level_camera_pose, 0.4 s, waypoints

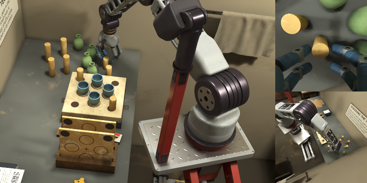R -20 1239 1454, 1 100 0, -88 0 47, 33, tips 19 -24 147, 18 25 146, -18 24 146, -18 -25 146. Base. Camera 2054, 7 70 71, 100 -9 0
R495810613501600500412500547033t500500500i500500500m500500500r500500500 B500500500

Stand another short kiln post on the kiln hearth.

R495812613500600500412500547022t500506500i500495500m500494500r500505500
